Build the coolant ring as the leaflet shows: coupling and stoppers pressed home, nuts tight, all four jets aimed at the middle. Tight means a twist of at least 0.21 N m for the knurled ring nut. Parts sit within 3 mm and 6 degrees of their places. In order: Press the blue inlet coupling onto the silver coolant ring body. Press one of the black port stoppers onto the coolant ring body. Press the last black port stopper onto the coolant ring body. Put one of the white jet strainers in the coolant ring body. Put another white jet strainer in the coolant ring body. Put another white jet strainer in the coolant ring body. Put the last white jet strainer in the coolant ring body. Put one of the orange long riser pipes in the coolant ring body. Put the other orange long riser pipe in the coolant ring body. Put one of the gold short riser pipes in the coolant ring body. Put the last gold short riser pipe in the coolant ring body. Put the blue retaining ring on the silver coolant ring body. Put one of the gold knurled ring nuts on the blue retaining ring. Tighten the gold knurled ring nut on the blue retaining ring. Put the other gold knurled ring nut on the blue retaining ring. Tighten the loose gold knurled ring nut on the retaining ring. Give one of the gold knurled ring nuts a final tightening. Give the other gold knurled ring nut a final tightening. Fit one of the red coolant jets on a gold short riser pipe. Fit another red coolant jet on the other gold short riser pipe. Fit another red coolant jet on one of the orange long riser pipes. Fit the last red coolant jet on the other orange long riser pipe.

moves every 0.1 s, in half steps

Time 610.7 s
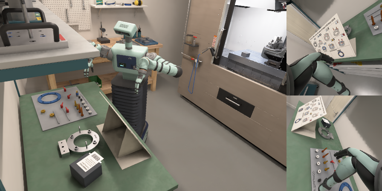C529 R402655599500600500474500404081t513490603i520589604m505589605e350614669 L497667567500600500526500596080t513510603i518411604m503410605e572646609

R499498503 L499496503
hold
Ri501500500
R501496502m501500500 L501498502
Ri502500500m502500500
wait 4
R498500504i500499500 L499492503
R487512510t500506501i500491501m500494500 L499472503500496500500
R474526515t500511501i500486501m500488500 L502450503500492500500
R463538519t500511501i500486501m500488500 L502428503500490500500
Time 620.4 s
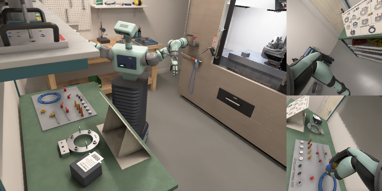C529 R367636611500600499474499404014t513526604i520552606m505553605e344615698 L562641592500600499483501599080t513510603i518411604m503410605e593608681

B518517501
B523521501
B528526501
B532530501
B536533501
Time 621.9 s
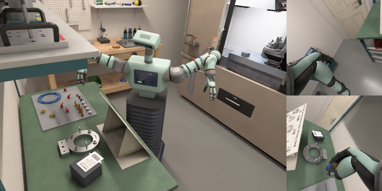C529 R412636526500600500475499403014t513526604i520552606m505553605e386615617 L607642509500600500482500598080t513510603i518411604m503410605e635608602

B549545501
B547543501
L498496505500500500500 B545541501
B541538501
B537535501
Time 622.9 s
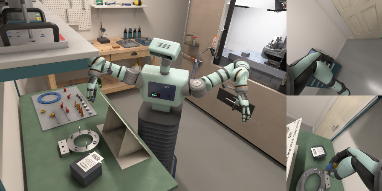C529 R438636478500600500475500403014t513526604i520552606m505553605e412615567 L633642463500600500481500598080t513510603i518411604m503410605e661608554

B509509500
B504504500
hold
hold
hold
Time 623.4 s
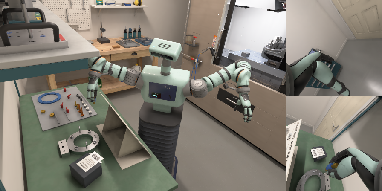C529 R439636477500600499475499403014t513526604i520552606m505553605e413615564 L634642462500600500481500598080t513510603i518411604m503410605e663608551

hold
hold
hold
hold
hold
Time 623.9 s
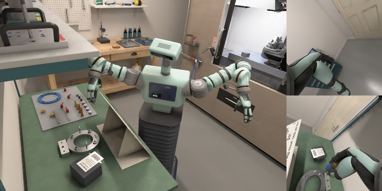C529 R439636477500600500475500403014t513526604i520552606m505553605e413615564 L634642461500600500481500598080t513510603i518411604m503410605e663608550

hold
R485512497
R470528491500502500500
R457542487500508500500
R448550485500518500500
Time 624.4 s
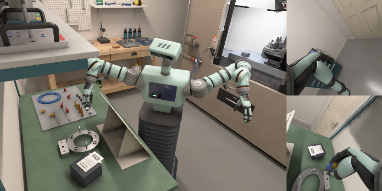C529 R431644474500600500471500404014t513526604i520552606m505553605e413617565 L634642461500600500481500598080t513510603i518411604m503410605e663608550

R440558483500526500500
R435564481498530501500
R432568480498534501500
R432568480498534501500
R431568479498534501500
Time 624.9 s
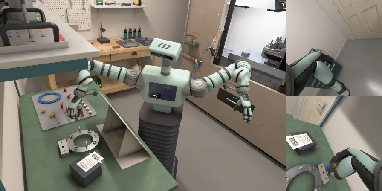C529 R413663468500600500444500417014t513526604i520552606m505553605e411621562 L634642461500600500481500598080t513510603i518411604m503410605e663608551

R431568479498534501500
R432568480501534502500
R434568479501534502500
R443570483498532501500
R454570487498530501500
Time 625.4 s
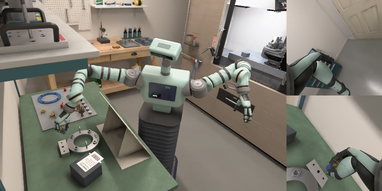C529 R395683463501600500421501438014t512526604i520552606m505553605e411628553 L633642461500600500481500598080t513510603i518411604m503410605e663608551

R468566492499526503500
R481562494499522503500
R492554498498516501500e503518476
R498548501498508501500
R501536502
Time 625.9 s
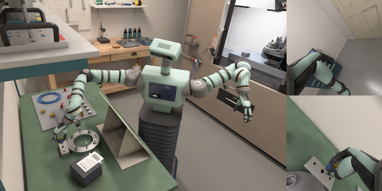C529 R391699462500600500413500450014t512526604i520552606m505553605e411634546 L634642461500600500481500598080t513510603i518411604m503410605e663608551

R501526502
R501514502
hold
hold
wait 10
R501498502
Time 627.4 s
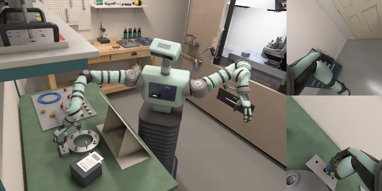C529 R391702462500600500413500450014t512526604i520552606m505553605e411636545 L634642461500600500481500598080t513510603i518411604m503410605e663608551

R504502503
R504506503497500499500
R501506502
R499504503
R501504502
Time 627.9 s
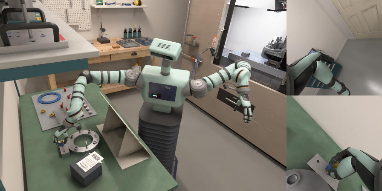C529 R391704462500600499413500450014t512526604i520552606m505553605e411637545 L634642461500600500481500598080t513510603i518411604m503410605e663608551

R501502502
hold
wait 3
R501498502
hold
hold
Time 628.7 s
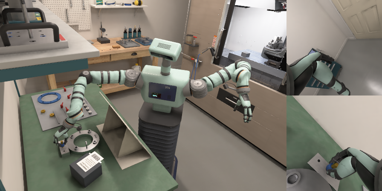C529 R391705461500600499413500450014t512526604i520552606m505553605e411637545 L634642461500600500481500598080t513510603i518411604m503410605e663608551

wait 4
R502494504
hold
R501496502
hold
hold
R501500502
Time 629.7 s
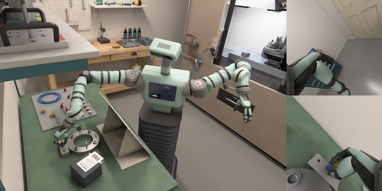C529 R391705462500600499413500450014t512526604i520552606m505553605e411637545 L634642461500600500481500598080t513510603i518411604m503410605e663608551

R501504502
R501504502
R501504502
R501504502
R501504502
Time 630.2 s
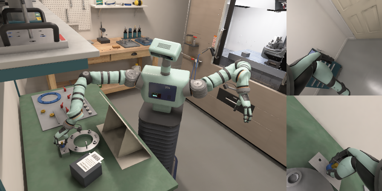C529 R391707462500600499413500450014t512526604i520552606m505553605e411638545 L634642461500600500481500598080t513510603i518411604m503410605e663608551

R501504502
R501506502
R501508502
R501510502502500499500
R501514502
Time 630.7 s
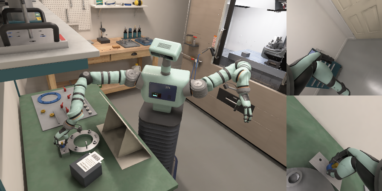C529 R391708461500600499413499450014t512526604i520552606m505553605e411638544 L634642461500600500481500598080t513510603i518411604m503410605e663608550

R501514502
R498498501500500500500
R501498502
hold
hold
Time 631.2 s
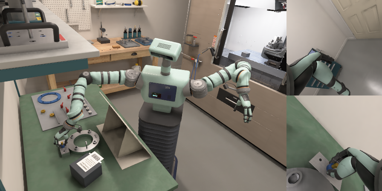C529 R391707461500600499413499450014t512526604i520551605m505553605e411638545 L634642461500600500481500598080t513510603i518411604m503410605e663608550

hold
hold
R502498504
R502496504
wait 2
R501494502t503515495i498491497m500493498
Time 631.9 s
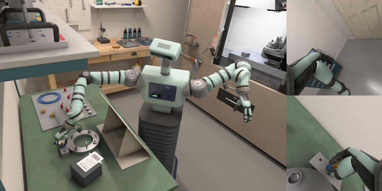C529 R391707461500600499413500450014t512526604i520552606m505553605e411638545 L633642461500600500481500598080t513510603i518411604m503410605e663608551

Rt501505499i499497499m500498499
R501492502t500499500i500501500m500501500
R501488502t500499500i500501500m500501500
R502470504t500498500i500502500m500502500
R502450504500502500500t500498500i500502500m500502500
R501432511502512499500t500495500i500507500m500506500
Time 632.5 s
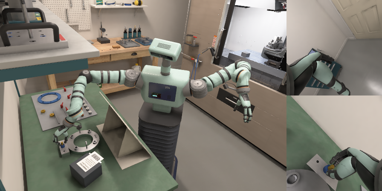C529 R391702462500600499413500451020t512523605i520554606m505555605e411635546 L633642461500600500481500598080t513510603i518411604m503410605e663608551

R500426521502524499500t500491500i500511500m500510500
R497436545500532500500m500508500
R495454566500536500500i500505499
R493472582500536500500
R492486589502538499500
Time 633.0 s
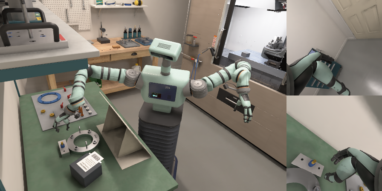C529 R391687475500600498403500478038t512515605i520564605m505565605e410628555 L634642461500600500481500598080t513510603i518411604m503410605e663608551

R493496591502538499500
R493498591502538499500
R493498591502538499500
R493498591502538499500
R494498592502538499500
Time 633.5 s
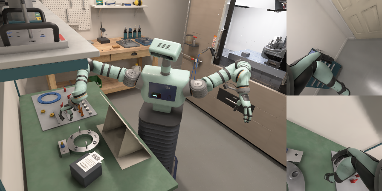C529 R388687499500600498401500513038t512514605i520565605m505565605e411624570 L634642461500600500481500598080t513510603i518411604m503410605e663608550

R494500592502538499500
R495498590502538499500
R495498590504538498500
R493498591504538498500
R493498591502538499500
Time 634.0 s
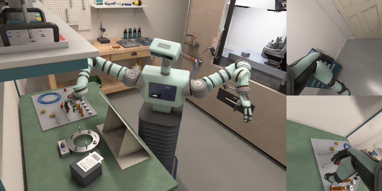C529 R387687524500600499412501547038t512514605i520565605m505565605e414620584 L633642461500600500481500598080t513510603i518411604m503410605e663608550

R494498592502538499500e519490551
R493498591503536501500e521494550
R495498590502536499500
R493498591502538499500
R493498591500538500500
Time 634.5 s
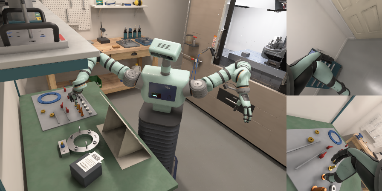C529 R385687549500600499433501575038t512514605i520565605m505565605e421617598 L633642461500600500481500598080t513510603i518411604m503410605e663608550

R495498590500538500500
R495496590503536501500e526496538
R494496588503536501500e526498538
R494498588502536499500e526496534
R494498588502538499500e526496531
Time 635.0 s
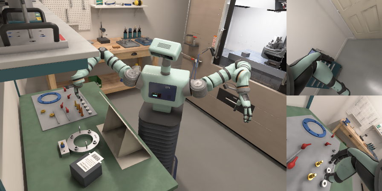C529 R383687573500600499463501593038t512514605i520565605m505565605e429615609 L634642461500600500481500598080t513510603i518411604m503410605e663608550

R494498588500538500500
R494504585500536500500
R497520573502534499500
R497534557503530501500e496502497
R498542533501518502500
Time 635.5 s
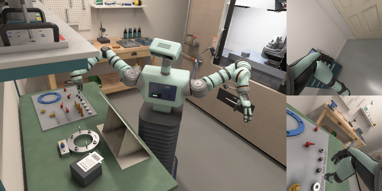C529 R382692594500600500496500600038t512514605i520565605m505565605e433615613 L634642462500600500481500598080t513510603i518411604m503410605e663608550

R499546514500510500500
R499540503e480506481
R500528500e486498483
R503512501
R503500501
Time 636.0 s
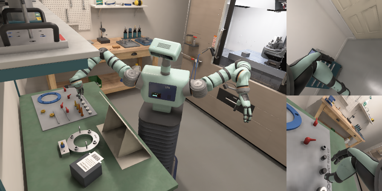C529 R381702596501600500501500600038t512514605i520565605m505565605e429617610 L633642461500600500481500598080t513510603i518411604m503410605e663608550

hold
hold
hold
hold
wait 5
R500510500501500502500t501506500i500496500m500495500
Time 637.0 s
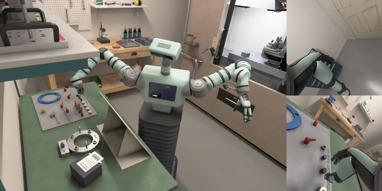C529 R381702596500600500501500600038t512514605i520565605m505565605e429617610 L634642461500600500481500598080t513510603i518411604m503410605e663608550

R499522498
R501524497i500496500m500495500
R502522499i500500501m500499500
R500518500t500508498i499497500m500497499
R501512502t500501500i499500500m500499500e492498486
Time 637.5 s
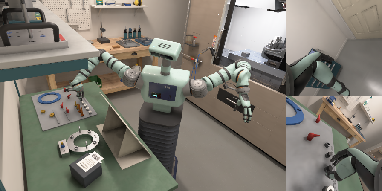C529 R381709595500600500501500600024t513523604i520560605m505559605e426619608 L633642461500600500481500598080t513510603i518411604m503410605e663608550

R503506501t500499500i500498500
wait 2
R501496502i500499500
Rt500502500i500497500m500497500
Rt500504500i500494500m500495500
hold
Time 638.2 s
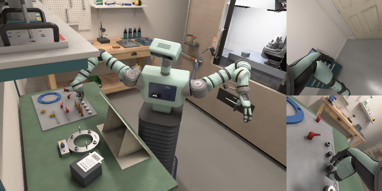C529 R381710595500600500501500600022t513522604i520557606m505556605e426618606 L633642461500600500481500598080t513510603i518411604m503410605e663608550

Rt500504500i500494500m500495500
Rt500504500i500494500m500495500
Ri500494500m500495500
Rt500504500i500494500m500495500
Rt500499500i500496500m500495500
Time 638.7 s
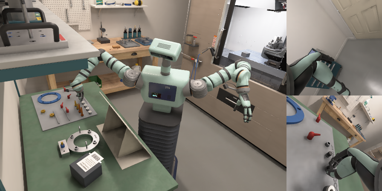C529 R381710595500600500501500600011t513526605i520549606m505550606e426618606 L633642461500600500481500598080t513510603i518411604m503410605e663608550

Rt500506499i499496499m500498499
Rt501512496i498495497m500496497
Rt501518493i498493496m500494496
Rt502517494
Ri498491497m500492497
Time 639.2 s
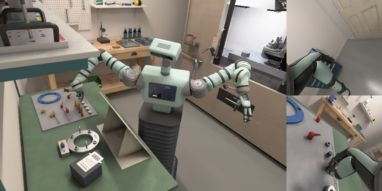C529 R381710595500600500501500600008t513528604i520548605m505549605e426618606 L633642461500600500481500598080t513510603i518411604m503410605e663608550

Rt501515495
hold
hold
R501494502
R501488502
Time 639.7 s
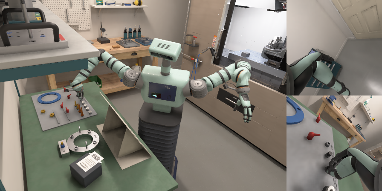C529 R381709595500600500501500600008t513528604i520548606m506549605e426618606 L633642461500600500481500598080t513510603i518411604m503410605e663608550

R501470502
R502452499500498500500
R502434499500488500500
R503422496500478500500e537470525
R505424479500470500500e534472520
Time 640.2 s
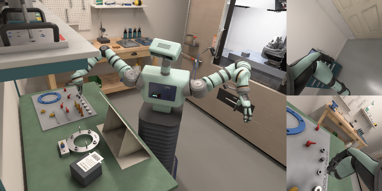C529 R381693594500600500489500599008t513528604i520548606m506549605e432612611 L633642461500600500481500598080t513510603i518411604m503410605e663608550

R506434458500464500500e523476508
R508454436502464499500e506484494
R508472420500464500500e490494485
R507488414500464500500e482500480
R508496416500464500500e478504476
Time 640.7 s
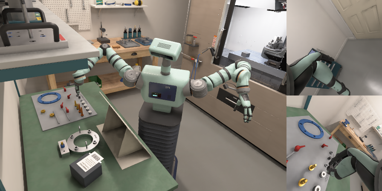C529 R383685574499600501456499590008t513528604i520548606m506549605e433609609 L634642461500600500481500598080t513510603i518411604m503410605e663608550

R511498416499462498500e475508475
R511496416499464498500e474508473
R511496416498464501500e472510470
R510498415498464501500e471512468
R509498417499464498500e472514465
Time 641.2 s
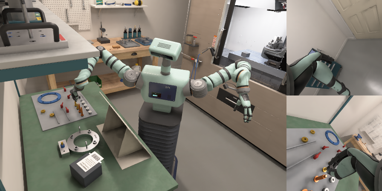C529 R386685550500600500427499569008t513528604i520548606m506549605e425611600 L634642461500600500481500598080t513510603i518411604m503410605e663608550

R509498417499464498500
R511498416498464501500
R511498416498462501500
R511496416498462501500
R511496416498464501500
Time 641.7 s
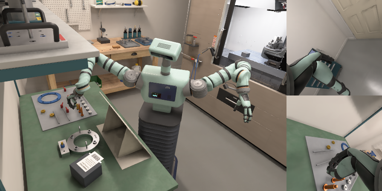C529 R388685527500600500408499539008t513528604i520548606m506549605e418616589 L634642461500600500481500598080t513510603i518411604m503410605e663608550

R509496417499464498500
R509496417499464498500
R509496417498464501500
R511498416498462501500
R511498416498464501500
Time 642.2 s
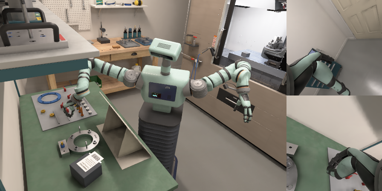C529 R391685503500600501400500505008t513528604i520548606m506549605e412622576 L633642461500600500481500598080t513510603i518411604m503410605e663608550

R508496416498464501500
R509496417498464501500
R509496417498462501500e495516450
R509496417497462499500i499492497m499491496
R511496416497464499500
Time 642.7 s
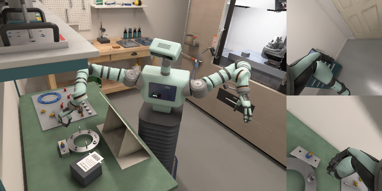C529 R393685479501600501404501471008t513528604i520548606m505549605e410628562 L634642461500600500481500598080t513510603i518411604m503410605e663608550

R509498417498464501500
R509498417498462501500
R508508420498464501500
R507520425496464502500
R506538444496466500500
